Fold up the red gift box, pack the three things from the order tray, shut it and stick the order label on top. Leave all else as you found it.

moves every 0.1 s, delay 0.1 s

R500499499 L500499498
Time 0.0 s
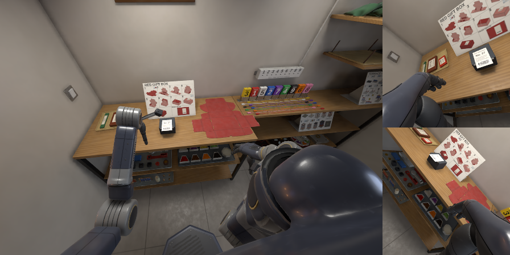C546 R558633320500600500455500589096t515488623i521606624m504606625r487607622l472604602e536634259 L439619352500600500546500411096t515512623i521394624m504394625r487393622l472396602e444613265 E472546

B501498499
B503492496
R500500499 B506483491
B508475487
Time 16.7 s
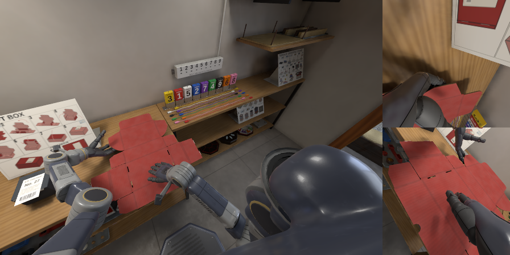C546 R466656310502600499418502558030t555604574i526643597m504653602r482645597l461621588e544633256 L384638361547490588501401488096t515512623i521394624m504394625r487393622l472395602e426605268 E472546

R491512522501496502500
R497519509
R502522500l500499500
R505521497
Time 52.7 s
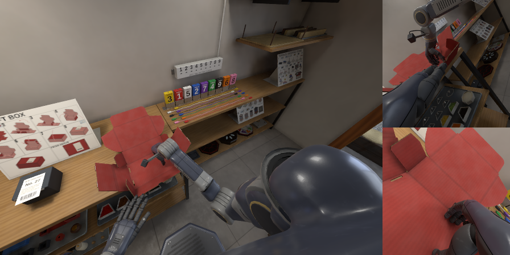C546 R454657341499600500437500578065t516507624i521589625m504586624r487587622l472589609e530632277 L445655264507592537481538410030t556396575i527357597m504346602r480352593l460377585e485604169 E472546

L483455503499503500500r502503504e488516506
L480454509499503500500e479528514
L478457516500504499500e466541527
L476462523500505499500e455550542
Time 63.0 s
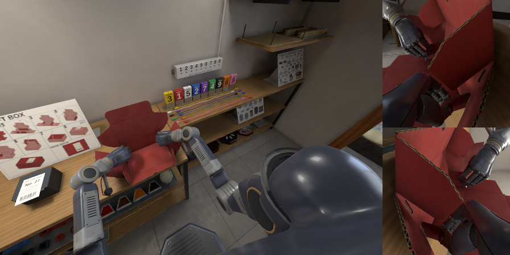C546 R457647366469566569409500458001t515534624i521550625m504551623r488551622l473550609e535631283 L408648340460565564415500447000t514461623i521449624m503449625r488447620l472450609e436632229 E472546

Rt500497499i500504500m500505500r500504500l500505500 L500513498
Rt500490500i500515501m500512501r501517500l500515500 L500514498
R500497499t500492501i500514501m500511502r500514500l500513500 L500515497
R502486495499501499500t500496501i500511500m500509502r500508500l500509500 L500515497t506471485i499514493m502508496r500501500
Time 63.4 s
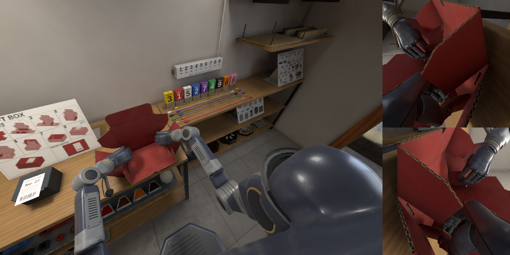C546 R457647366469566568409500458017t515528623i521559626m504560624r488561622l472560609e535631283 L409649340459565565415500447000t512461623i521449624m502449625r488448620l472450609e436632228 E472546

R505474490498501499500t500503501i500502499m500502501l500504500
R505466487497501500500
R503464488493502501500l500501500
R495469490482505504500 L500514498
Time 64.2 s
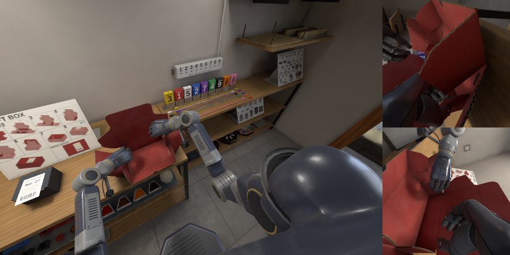C546 R454626358469588537406477475020t515529625i521564625m504564625r488565622l472567609e529625296 L409649340459564565415500447000t511460622i520448624m503448625r488447621l472450609e436632228 E472546

R485483495466509507500
R485484495466509507500
R482485493469510507500
R473486486481515506500
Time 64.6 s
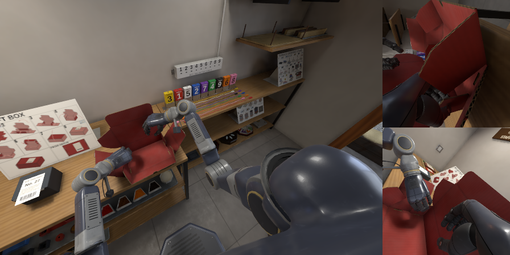C546 R447619354461592495408461505020t515529625i521564625m504564625r488565622l472567609e524620302 L409649340459564565415500447000t511460622i520448624m503448625r488447621l472450609e436632228 E472546

R462487479495520505500
R455489474507523503500
R453490472513523501500
R453492472514519501500
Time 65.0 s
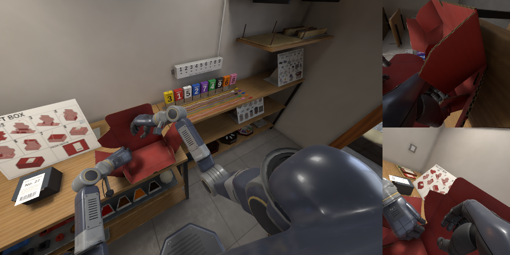C546 R430613345454589504417456533020t515529625i521564625m504564625r488565622l472567609e520625292 L409649340459564565415500447000t511460622i520448624m503448625r488447621l472450609e436632228 E472546

R453496473512514502500
R453500474508508503500
R454504478
R459507492502501502500
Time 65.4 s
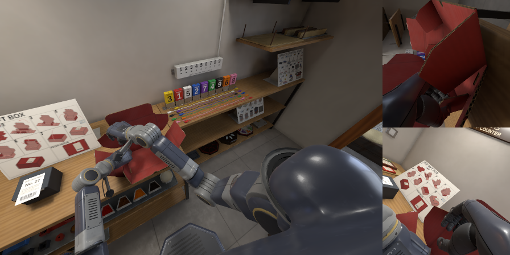C546 R410612335454586523424449540020t515529625i521564625m504564625r488565622l472567609e512624288 L409649340459565565415500447000t511460622i520448624m503448625r488447621l472450609e437632228 E472546

R466507508502500502500
R474507523502501502500
R479507531
R481507534501501501500
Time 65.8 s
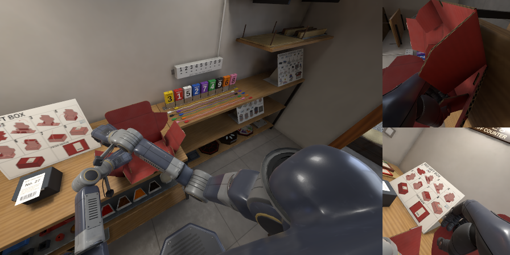C546 R396615340453584526426446540020t515529625i521564625m504564625r488564622l472567609e504618292 L409649340459565565415500447000t511460622i520448624m503448625r488447621l472450609e437632228 E472546

R482506535501501502500
R482506536
R485505531500502501500t500496500i500504500m500504500r500506500l499505500
R505500504t500488500i500512500m500513500r499516500l500513500
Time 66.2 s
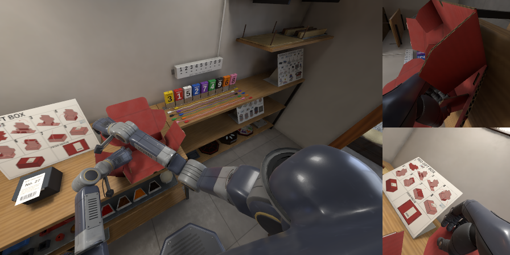C546 R388618355452583527427445541020t515529625i521564625m504564625r488563621l473567609e498610299 L409649340459564565415500447000t511460622i520448624m503448625r488447621l472450609e437632228 E472546

R527495476500501500500t500486500i500514500m500514500r500518500l500513500
R538493464500502499500m500511500r500514500l500510500
R539493463499502498500r500511499
R538494463498502498500l500502500
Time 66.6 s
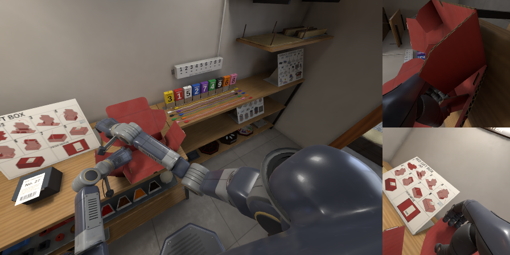C546 R399615346453583528428445543048t514515625i521578625m504579625r488582621l473581609e508621290 L409649340459564565415500447000t511460622i520448624m503448625r488447621l472450609e437632228 E472546

R539496465498502497500r500499500
R543503472497504495500r500494501
R546512480495507493500
R547518486493509491500
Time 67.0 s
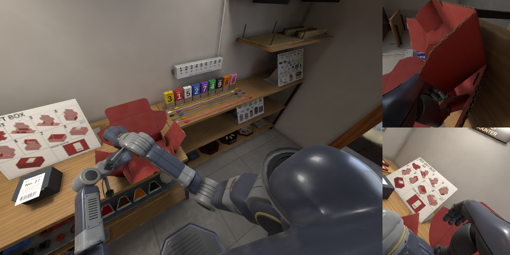C546 R417615333458587528428450548050t515514625i521579625m504580625r488582621l473582609e518628281 L409649340460565565415500447000t511460622i520448624m503447625r488447621l472450609e437632228 E472546

R547520489492509490500
R547520489493509490500
R544519490494509491500
R528512493496506494500
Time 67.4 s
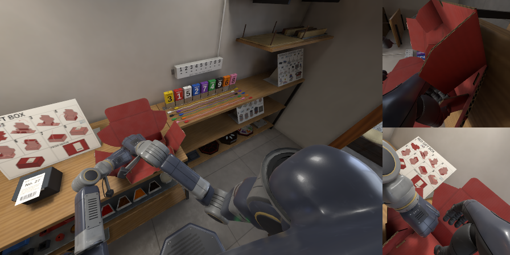C546 R437624327473594523430465562050t514514625i521579625m504580625r488580621l473582609e527632273 L409649340460565565415500447000t511460622i520448624m503448625r488447621l472450609e436632228 E472546

R511505497
hold
R500500500
hold
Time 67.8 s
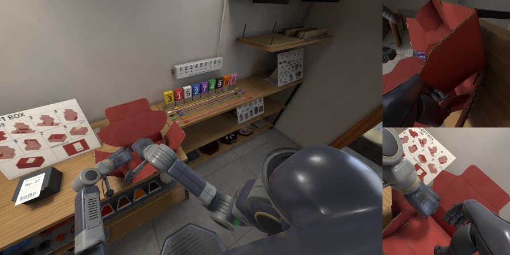C546 R442626326477595522431469566050t514514625i521579625m504580625r488580621l473582609e529632272 L409649340459565565415500447000t511460622i520448624m503448625r488447621l472450609e436632228 E472546

hold
hold
R500500501
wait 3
R505511490501501501500
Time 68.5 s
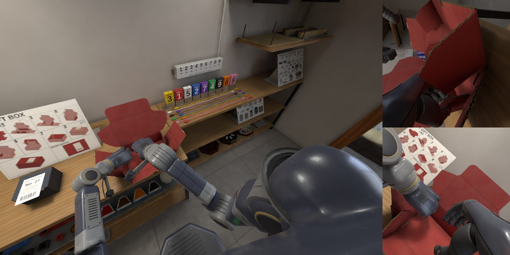C546 R442626326478595522431469566050t514514625i521579625m504580625r488580621l473582609e528632272 L409649340459565565415500447000t511460622i520448624m503448625r488447621l472450609e436632228 E472546

R510523481502501502500
R512528476502501503500
R511528478503501503500
R507531483505501505500
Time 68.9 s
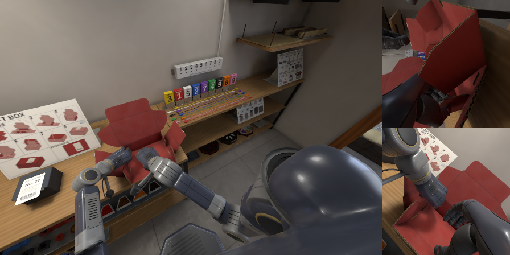C546 R447637318474593526434464566050t514514625i521579625m504580625r488580621l473582609e542634261 L409649340459565565415500447000t511460622i520448624m503448625r488447621l472450609e436632228 E472546

R502533489508501508500
R495529499510500510500
R490520507509499510500
R488504514507499507500
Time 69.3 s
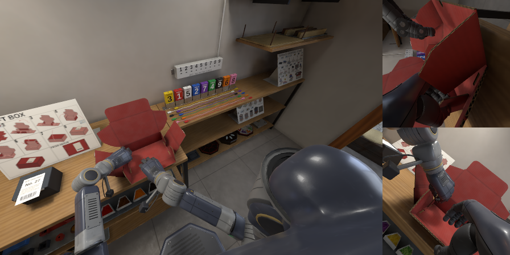C546 R445648317463585537440447560050t515514625i521579625m504580625r488580621l473582609e551632253 L409649340459565565415500447000t511460622i520448624m503448625r488447621l472450609e436632228 E472546

R489489517504500505500
R489484519502500503500
R489485520502500502500
R489488521t500503499
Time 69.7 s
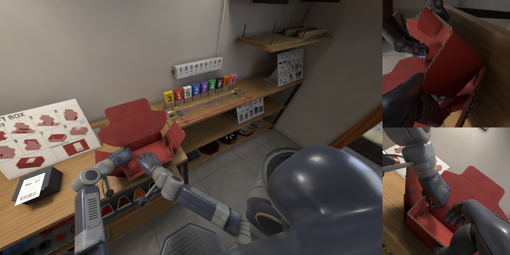C546 R440643325458581541442441557054t515510625i521579625m504580625r488580621l473582609e546633257 L409649340459565565415500447000t511460622i520448624m503447625r488447621l472450609e436632228 E472546

R489492520t500505499
R492496514t501507499
Rt501509500
Rt501510500
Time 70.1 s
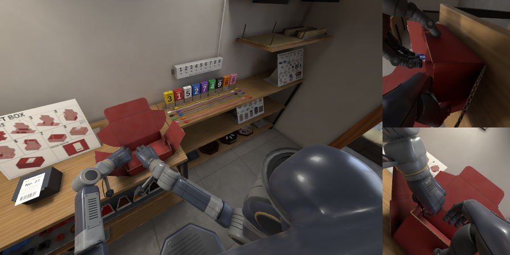C546 R437641330458581541443441557055t514509624i521579625m504580625r488580621l473582609e542634260 L408649340459565565415500447000t511460622i520448624m503448625r488447621l472450609e436632228 E472546

Rt501511500
hold
Rt502511500
hold
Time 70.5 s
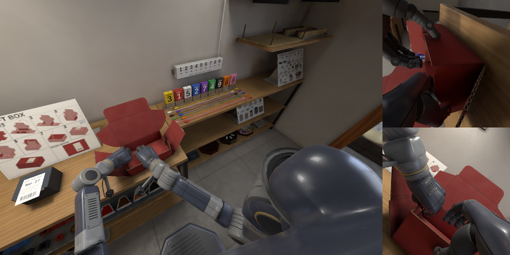C546 R437641330458581541443441557052t514512624i521579625m504580625r488580621l473582609e542634260 L408649340459565565416500446000t511460622i520448624m503448625r488447621l472450609e436632228 E472546

Rt502510499
Rt502510499
Rt502510499 L501513498498500499500
R497499502 L501514498501499502500
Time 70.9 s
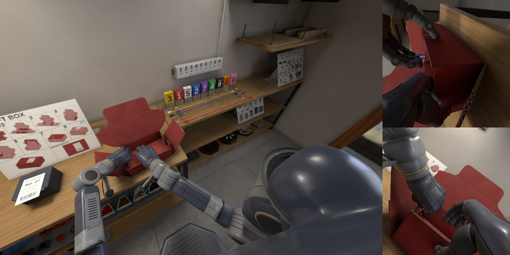C546 R437641330458581541443441557050t515514624i521579625m504580625r488580621l473582609e542634260 L408649340459564565416501446000t511460622i520448624m503448625r488447621l472450609e436632228 E472546

R496499504 L501514499505498505500
L501515500508497506500
L501514501508497506500
R498500501 L500514501508497507500
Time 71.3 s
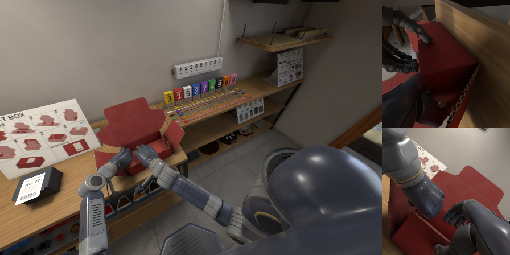C546 R437641331458581541443441557048t515516624i521579625m504580625r488580621l473582609e541634261 L408650341451551570418501442000t510460622i520448624m503447625r488446621l472450609e440633222 E472546

L500513501508498507500
L500513500504499504500
Rt501505500 L500515499
Rt501504500 L500515500501500502500
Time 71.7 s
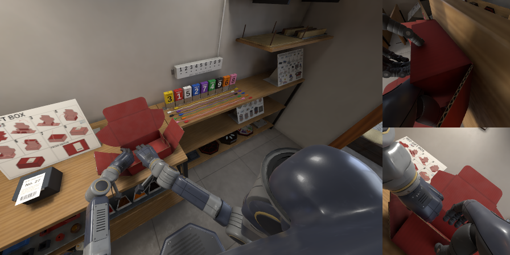C546 R436641332458581541443441557047t515518624i521579625m504580625r488580621l473582609e540634261 L408650341447544572420501440000t511460622i520448624m503447626r488446621l472450609e441633220 E472546

Rt501503500
Rt501503500
Rt501502500
R500500499t501499500i500503500m500503500r500503500l500503500
R511499493t501497500
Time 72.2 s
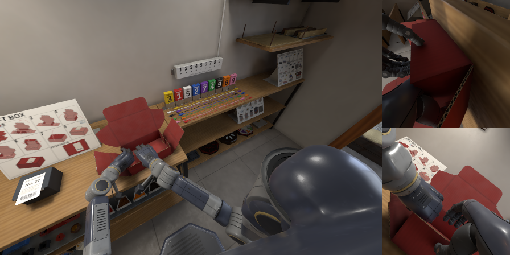C546 R437640331458581542443441557048t516517624i521580625m504580625r488581622l473583609e541634261 L408650341446544572420500440000t511460622i520448624m503447626r488446621l472450609e441633220 E472546

R524499488t500496500r500502500
R534499492499496499500t499495500
R538500499499492499500
R534500506500491500500
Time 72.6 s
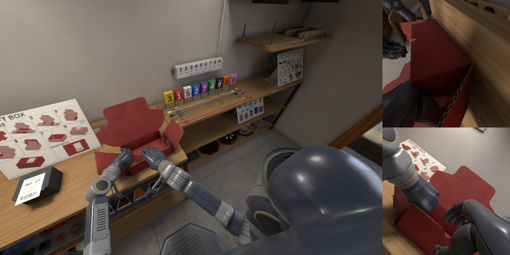C546 R450640328456581538439442554055t516512624i521582625m504582625r488583621l473585609e550632251 L408650341446545572420500440000t511460622i520448624m503447626r488446621l472450609e441633220 E472546

R529501510500491500500
R526501511500490499500
R527501512500489499500
R531501513499488499500
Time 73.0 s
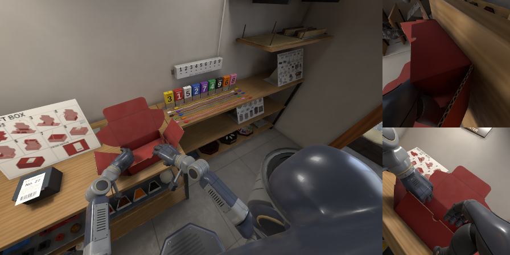C546 R463640332451581532432442544055t515512624i521582625m504582625r488583621l473585609e555631248 L408650341446544572420500440000t511460622i520448624m503447626r488446621l472450609e441633220 E472546

R535501515499486500500e493502503
R540500517500484500500
R544499519500483500500
R546499521500485502500
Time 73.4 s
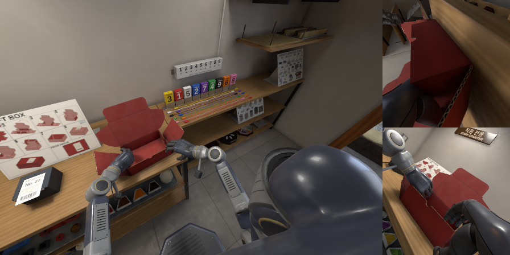C546 R481640338446582520423442528055t515512624i521582625m504582625r488583621l473585609e546633252 L408650341446544572420500440000t511460622i520448624m503447626r488446621l472450609e441633220 E472546

R545500523500487504500
R542500528501490508500
R537499533502493512500
R522500541501491510500
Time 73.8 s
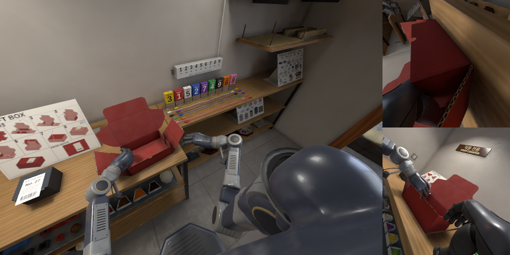C546 R499639349433573514429432514055t515512624i521582625m504582625r488583621l473585609e525632273 L408650341446545572420500440000t511460622i520448624m503447626r488446621l472450609e441633220 E472546

R505502548500485506500e496476577
R490501549500484502500e510473570
R481500545500486501500t500499500i500501500
R470497534500487501500t500497500i500502500m500502500r500502500l500502500
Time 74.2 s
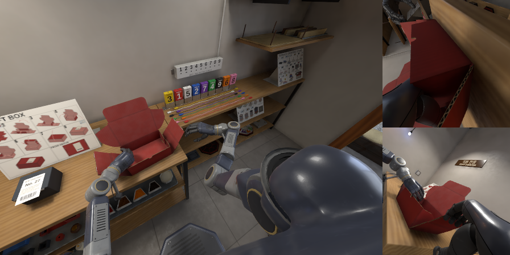C546 R497639368426567498433426498056t515512624i521582625m504582625r488583621l473585609e526620303 L408650341446544572420500440000t511460622i520448624m503447626r488446621l472450609e441633220 E472546

R462496522500488500500
R458495509500490499500
R457494499500492499500
R458494491500494500500
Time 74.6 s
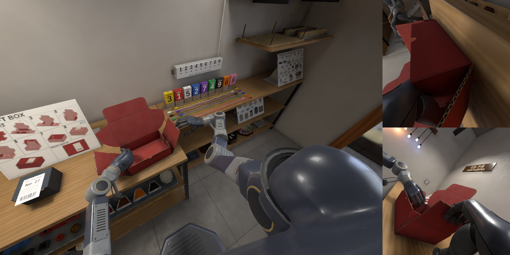C546 R478636372427567485435426487060t515509624i521583625m504584625r488585621l473587609e524610314 L408650341446544572420500440000t511460622i520448624m503447626r488446621l472450609e441633220 E472546

R459493486500495501500t500501500i500499500m500499500r500499500
R462496484501496504500t500504500i500498500r500498500l500498500
R463502486501498510500t500508500i500496500m500498500
R469506490503498505500i500498500r500499500
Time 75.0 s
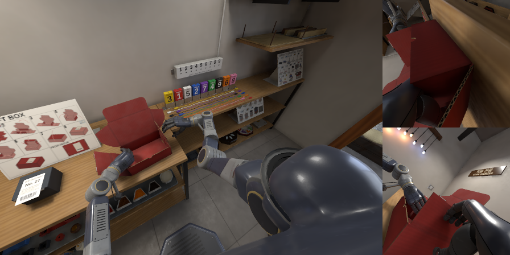C546 R464635367423561482441421483054t515513624i521579625m504583625r488583621l473585609e517611311 L408650341446544572420500440000t511460622i520448624m503447626r488447621l472450609e441633220 E472546

R476507494508497491500t500502500i500501500
R481506496512497481500t500496500i500504500m500501500r500501500l500501500
R483508496513497478500t500497500i500502500m500498500r500498500l500499500
R486510497515496478500t500496500i500504500m500501500r500501500l499500500
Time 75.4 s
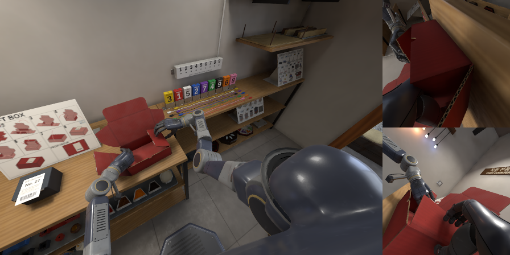C546 R456638365439579489427439469054t515513624i521581625m504583625r488583621l473585609e512612308 L408650341446544572420500440000t511460622i520448624m503447626r488446621l472450609e441633220 E472546

R487512498517496477500t500499500i500502501m500499500r500499500l500499500
R489512499517497479500
R493512499516499483500t499500500
R495511499515500487500t500506500i500497500m500499500r500495500l500495500
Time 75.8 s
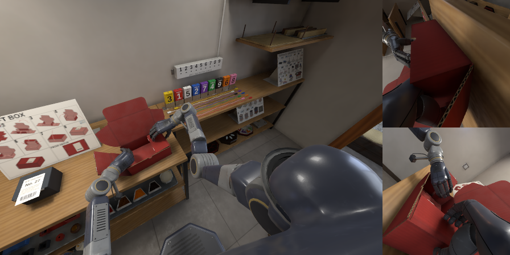C546 R453644365468594511414476454057t515511624i521584626m504582625r488582622l473584609e510613305 L408650341446544572420500440000t510460622i520448624m503447626r488446621l472450609e441633220 E472546

R496511500514499489500t501517498i500491499m500496499
R498510501512499490500t501512499i500494500m500497500
R498510501511499491500t500506500i500496500r500498500l500498500
R498510501510499492500t500505500
